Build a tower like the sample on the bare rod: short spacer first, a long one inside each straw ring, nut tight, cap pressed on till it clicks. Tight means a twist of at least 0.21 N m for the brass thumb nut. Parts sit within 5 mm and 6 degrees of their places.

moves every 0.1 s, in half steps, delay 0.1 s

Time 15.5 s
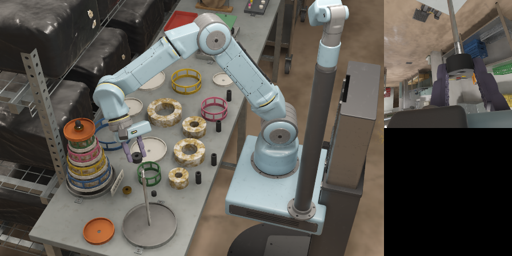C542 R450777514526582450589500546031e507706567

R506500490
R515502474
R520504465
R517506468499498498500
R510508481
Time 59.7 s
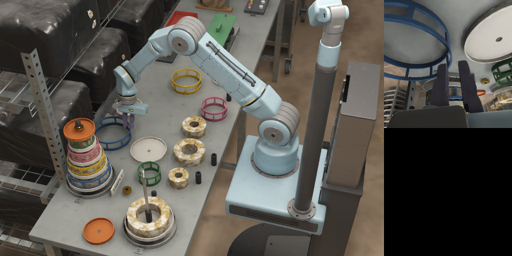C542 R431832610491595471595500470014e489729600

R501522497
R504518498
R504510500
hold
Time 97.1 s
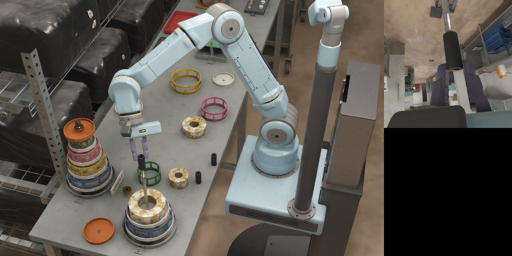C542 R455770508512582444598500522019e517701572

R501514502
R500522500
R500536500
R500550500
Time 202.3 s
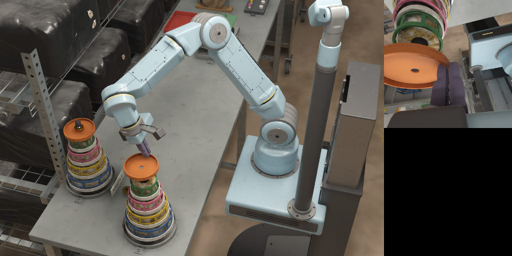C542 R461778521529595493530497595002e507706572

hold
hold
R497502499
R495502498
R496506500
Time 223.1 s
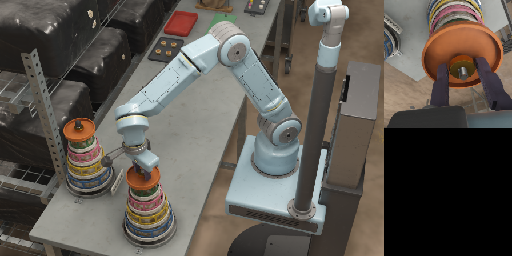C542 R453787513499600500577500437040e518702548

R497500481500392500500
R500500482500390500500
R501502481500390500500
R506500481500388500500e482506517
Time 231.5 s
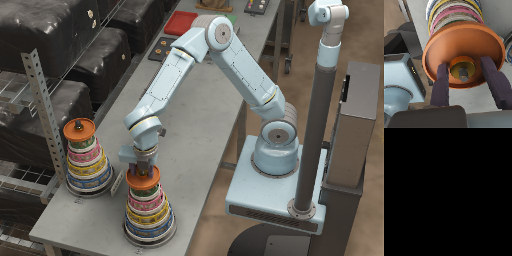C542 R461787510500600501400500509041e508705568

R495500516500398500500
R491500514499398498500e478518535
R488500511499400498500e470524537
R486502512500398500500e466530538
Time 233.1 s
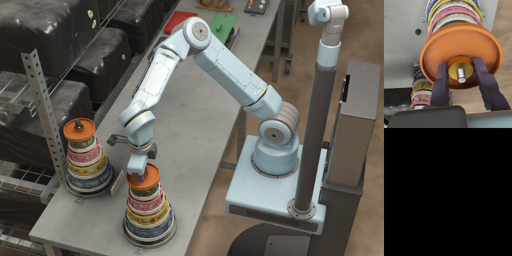C542 R457788514500600501474501403031e496716582

R510498493500604500500e534470466
R508498489500604500500e525480471
R505498488501602502500e521484471
R502498487500602500500
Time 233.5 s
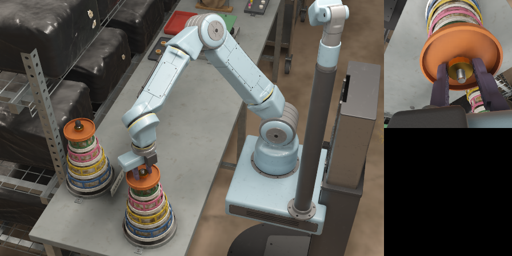C542 R460788512500600501412501452031e504708573

R500498487500606500500
R497498486500606500500
R494498485500606500500
R491498487502606499500
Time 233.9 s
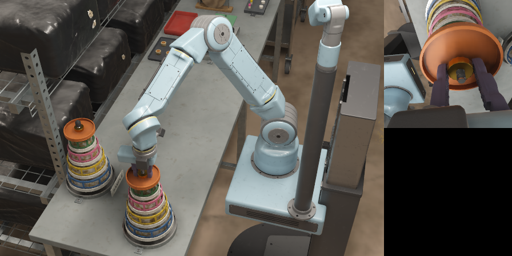C542 R460788509500600500404500529031e508705567

R488498490502606499500
R486498491501606502500e504498478
R486498494501606502500
R483498498500606500500
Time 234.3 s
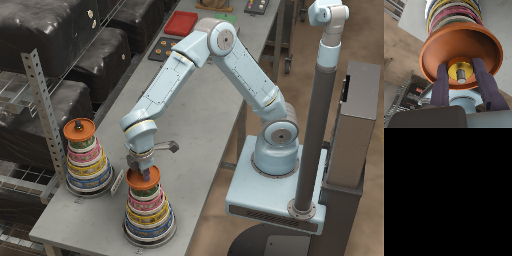C542 R458788507501600500455500589031e510704561

R482498500500606500500
R484498504501610502500
R483498507501612502500
R485498510500612500500
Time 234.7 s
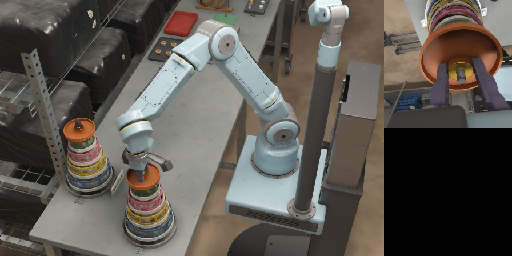C542 R455788507500600500535500594031e511704555

R489498513500612500500
R490498515502612499500e508498489
R492498515502612499500e509498491
R496498518500612500500
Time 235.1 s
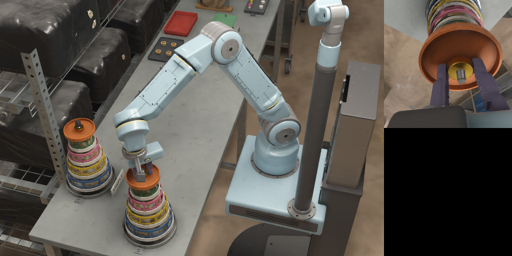C542 R453788509500600500594500535031e513703552

R499498516500610500500
R504498516502608499500
R505498513502600499500
R507498512500590500500
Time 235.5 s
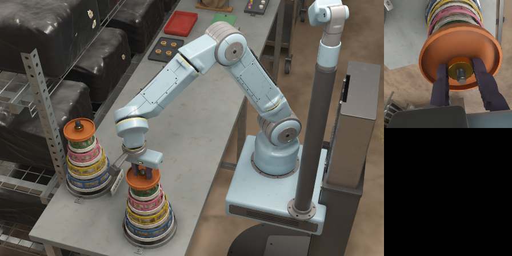C542 R453788512500600500589500454031e517702549

R505498509500562500500
R502498504500526500500
hold
hold
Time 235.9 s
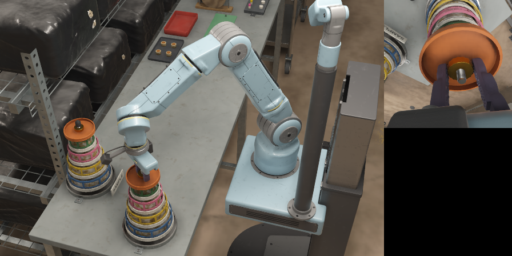C542 R454788513500600500558500419031e519701547

R492498502500464500510
R486498499500428500500
R486498494500408500500
R492502486500396500500
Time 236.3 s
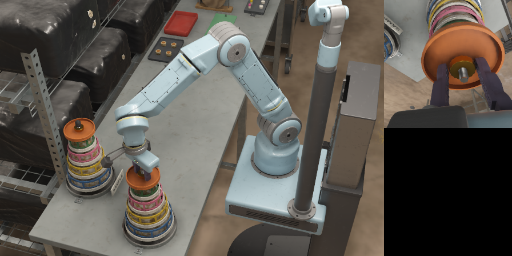C542 R453787513499600500577500436039e518702548

R495500482500390500500e479508516
R500500482500392500500e479508516
R504502482500390500500e482506514
R508500480500388500500e486506512
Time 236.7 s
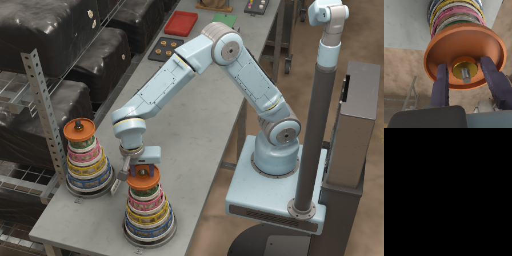C542 R451787510500600500599500512041e513704551

R509500484500388500500e489506513
R513500486500388500500e491504516
R516500492500390500500
R518500495500388500500
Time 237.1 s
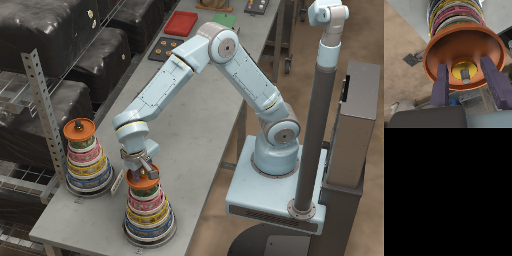C542 R454787506500600500556500583041e511705554

R519500497500388500500
R519500501500388500500
R519500506500388500500
R516500509500392500500
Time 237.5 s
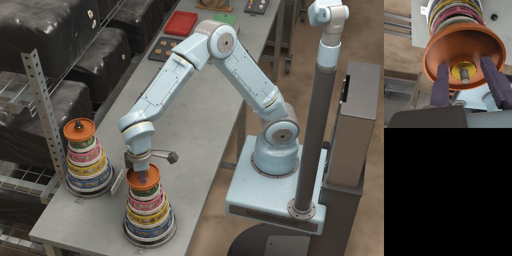C542 R458787506500600500475500597041e510705559

R513500511500394500500e494502531
R510500515500394500500e491504534
R508500516500396500500e493504533
R506500515500396500500
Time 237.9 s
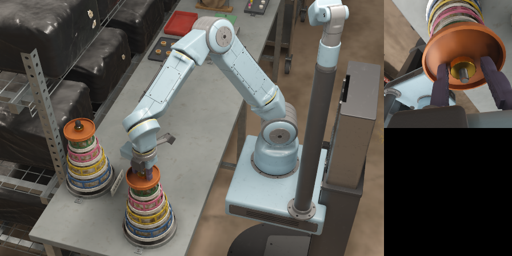C542 R461787508500600501412500548041e509705565

R500500518500396500500
R496500518500398500500
R495500516500398500500
R492500515499398498500
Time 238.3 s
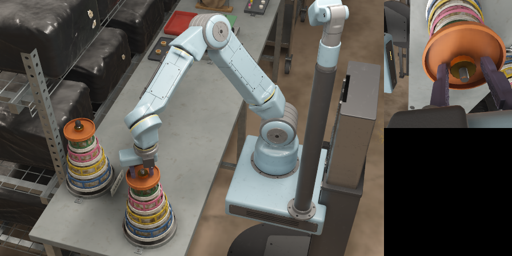C542 R461787512500600501404500471041e507707572

R489500513499398498500e469526539
R486502512500398500500e460534544
R484502508500396500500e444554552
R484500504500394500500e429576558
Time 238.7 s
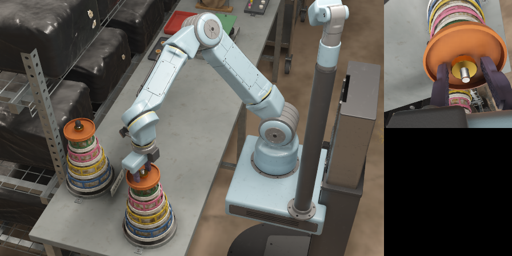C542 R459788515500600501452501412041e500712580

R482500500500402500500e440568541
R486500494500416500487
R494500492500446500500
R497502495
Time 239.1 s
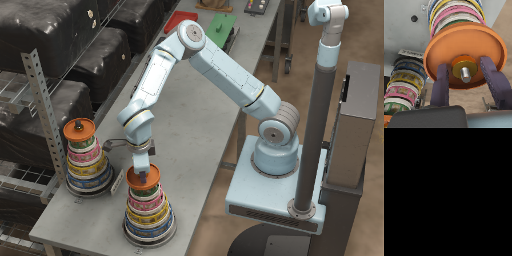C542 R455787515499600501523501403038e489724588

R503502501500522500500
R508502502500558500500
R512502501502584499495e531464481
R513502500502602499500e560434455
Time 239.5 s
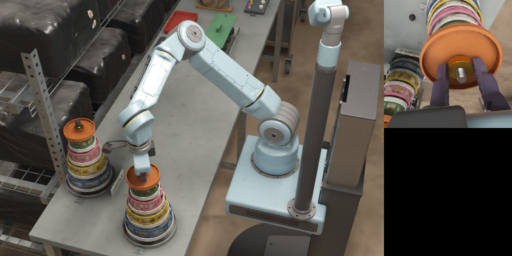C542 R456787514499600500512501401031e490723587

R514502497500606500500e576422435
R511500494501604502500e569436434
R510500493503604501500e545460449
R509500491500606500500
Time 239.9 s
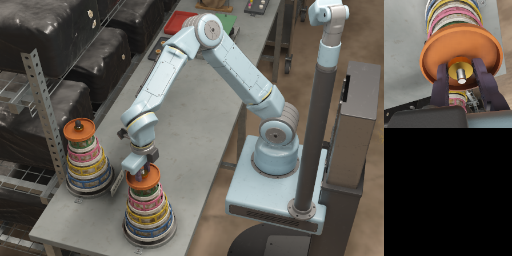C542 R459788513500600500439500420031e503709575

R505500488500604500500
R502500487500604500500
R500500487500602500500
R498500488502602499500
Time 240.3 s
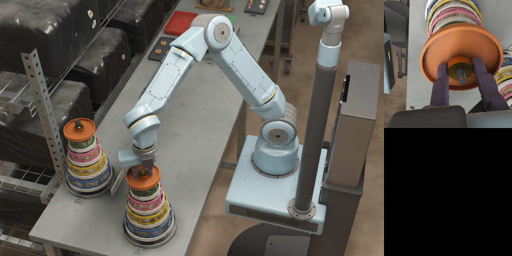C542 R460788511500600500401500488031e508705568

R493500488502606499500
R492500489500608500500
R490500490500606500500
R486500491500608500500e502502478
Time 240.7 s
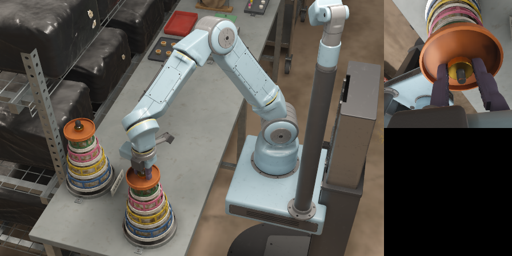C542 R460788508500600500422500562031e511704561

R486500494500608500500e500502479
R483500498500608500500e502500478
R484500499500608500500e502500478
R484500504500608500500e503502480
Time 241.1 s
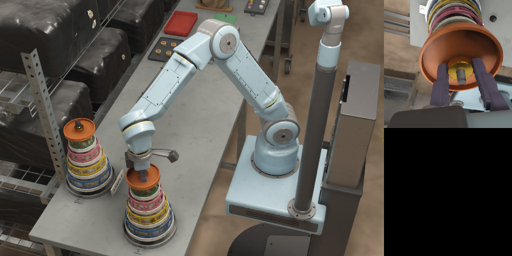C542 R457788506500600500493500600031e512704556

R485500506500608500500
R487500509502610499500
R488500511502608499500
R491500514500606500500
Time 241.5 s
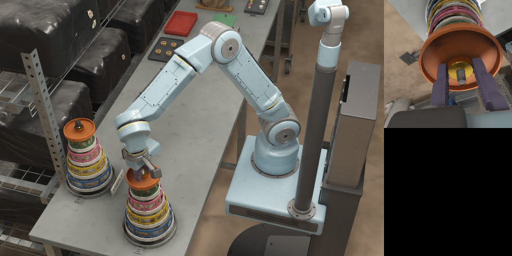C542 R454788507500600500569500572031e513704552

R492500515500608500500
R495500516500608500500
R499500514502600499500
R500500513502588499500
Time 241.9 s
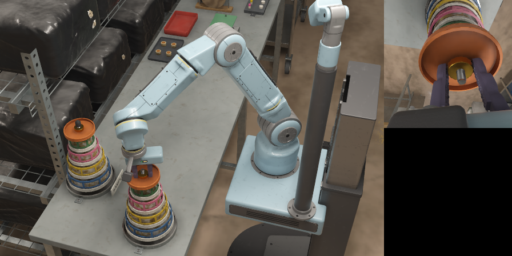C542 R453788510500600499600500498031e516703549

R502500508500566500496
R500500504500532500500
R499500503500510500494
hold
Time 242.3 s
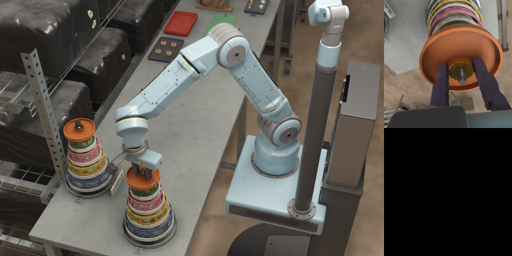C542 R453788512500600500588500452032e518702547

hold
hold
hold
R498500501500498500490
hold
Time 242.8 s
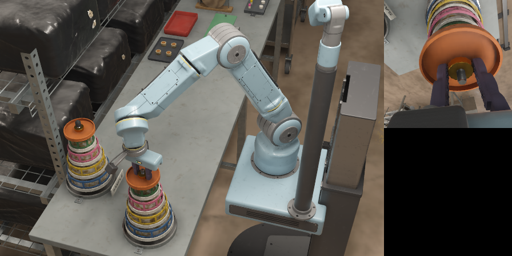C542 R453788512500600500587500451031e518702547

R498500501500504500500
R499500503500516500500
R500500504501526502500
R500500504501532502500
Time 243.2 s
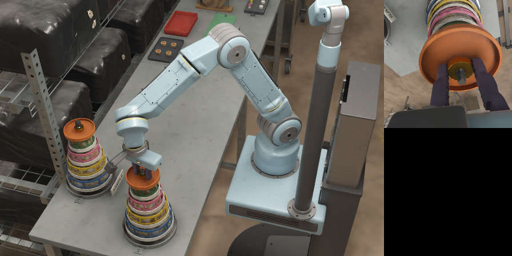C542 R453788512500600500584500446031e518702546

R500500504500528500500
R499500503500516500500
hold
hold
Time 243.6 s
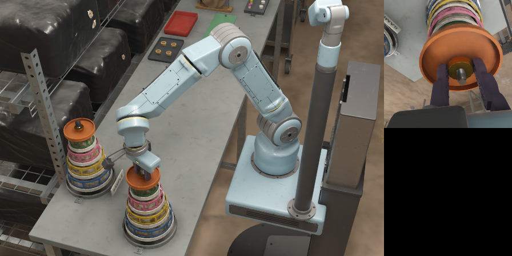C542 R454788513500600500574500433031e519702546

R499500503500512500500
R500500504500522500500e500500504
R499500503500516500500
hold
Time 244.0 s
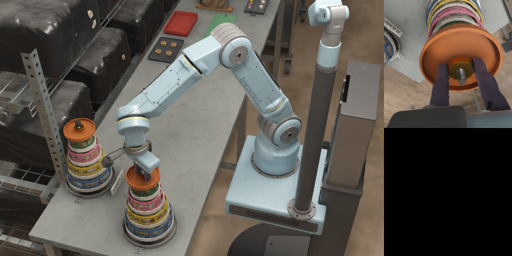C542 R454788513500600500568500427031e519702546

R498500501
hold
R498500501500502500500
R499500503500512500500
R501500502500520500500
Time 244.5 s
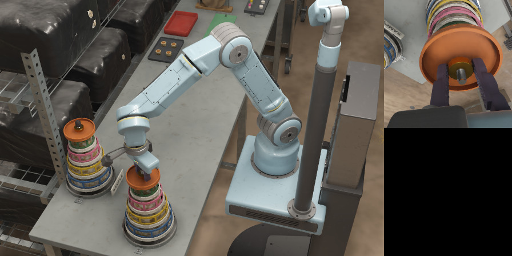C542 R454788513500600500566500425031e519702546

R501500502502516499500
hold
hold
R492500502500468500510
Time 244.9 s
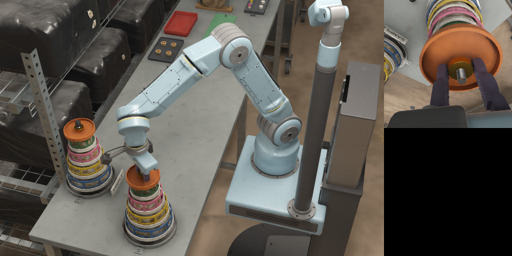C542 R454788513500600500558500418031e520702546

R486500499500434500500
R487500493500410500500
R492500484498396501500
R495500482498392501500
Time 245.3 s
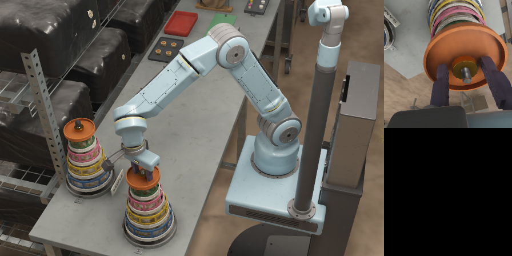C542 R452788513500600500587500450041e517703547

R500500482500392500500
R503500480500390500500
R506500481500392500500
R510500485500392500500
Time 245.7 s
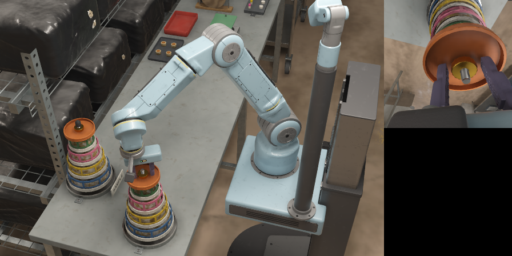C542 R452788509500600500595500531041e514704550

R513500486500392500500e488502520
R515500490500390500500
R517500493500390500500
R519500497500392500500
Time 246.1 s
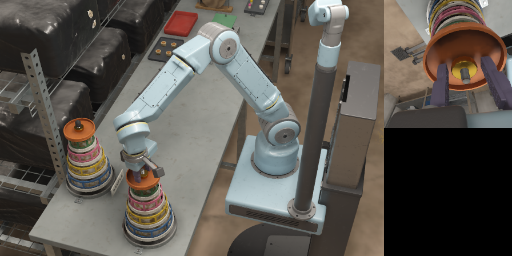C542 R454788506500600500541500591041e512704553

R519502501500392500500
R514502506500404500500
R511500508500424500487
R504500507500456500500
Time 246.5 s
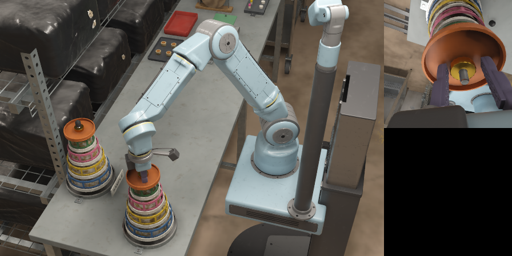C542 R458788506500600500464500593041e511704558

R498500505500490500500
R496500500500530500500
R490500498500564500500
R486500499500588500500
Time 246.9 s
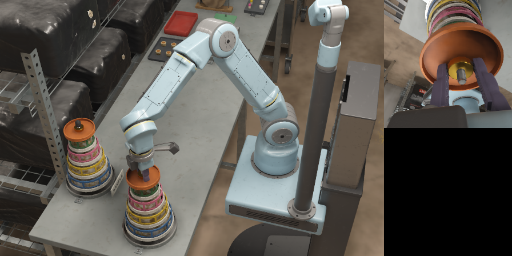C542 R458788507500600500455500589031e511704558

R484500499500604500495
R484500504500610500500e502500483
R485500506500608500500e502500487
R489500508500596500500
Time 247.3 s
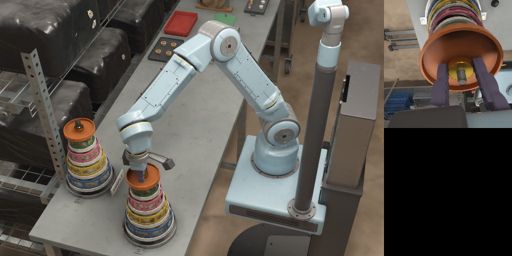C542 R456788506500600500525500597032e512704554

R490500507500580500500
R496500505500546500500
R499500503500516500500
R500500500500504500500
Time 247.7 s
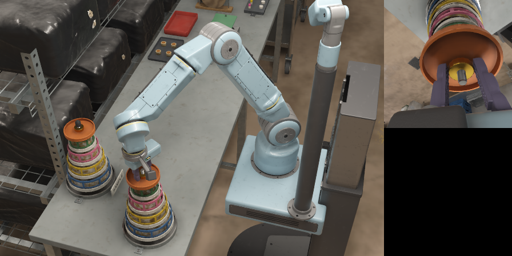C542 R453788508500600500573500569032e513704552

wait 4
R501500497
hold
hold
R501500497500500500490
hold
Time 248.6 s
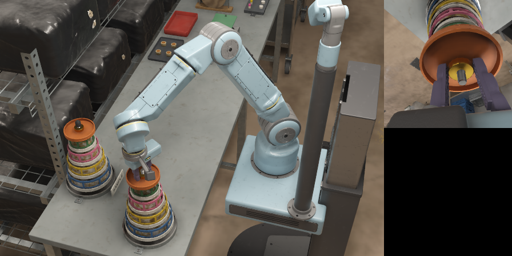C542 R453788508500600500574500567031e513704552

hold
hold
R499500498500508500500
R500500500500520500500
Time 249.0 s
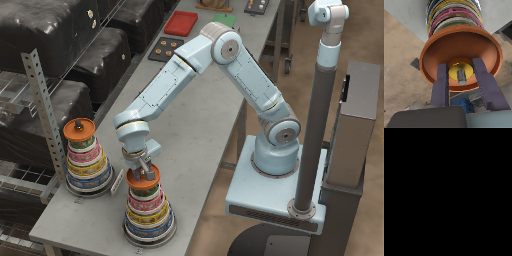C542 R453788508500600500574500567031e513704552

R498500501500530500500
R496500502500534500500
R496500502500526500500
R498500501498512501500
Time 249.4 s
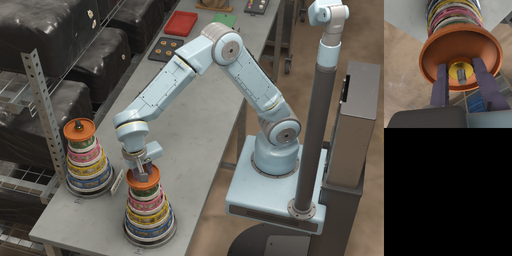C542 R453788508500600500587500550031e514704551

hold
R499500498500500500500
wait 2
R498500501500510500500
R496500502500520500500
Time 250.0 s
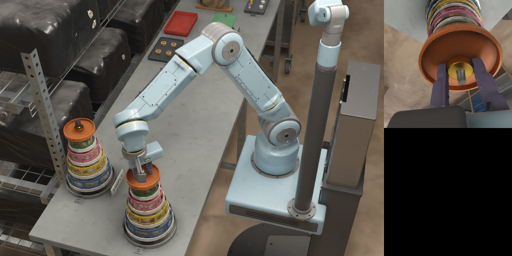C542 R453788508500600500588500547030e514703551

R498500501500516500500
hold
hold
R495500496500502500511
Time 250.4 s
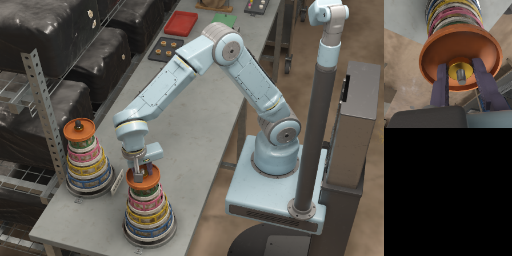C542 R453788509500600500592500539030e514703550

R491500496
hold
hold
hold
